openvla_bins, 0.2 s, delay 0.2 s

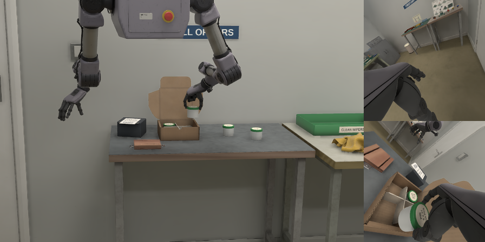R 59 -77 2646, -4 85 52, -97 -16 18, 38, tips 15 10 125, 24 81 126, 5 45 62, -12 43 56, -28 40 50. L -546 -29 2462, -7 94 33, 73 -19 66, 96, tips 15 12 123, 26 -105 124, 5 -106 125, -16 -106 122, -40 -102 103. Base. Camera 671, 1 -98 -22

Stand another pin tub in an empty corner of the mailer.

117 130 140 130 143 128 62 128 128 128 128 128 128 128 128 128 128 128 128 128 128 128 128 128 128 128 128 128 255 128 128 128 128 128 128 128 128 128 128 128 128 128 128 128 128 128 128
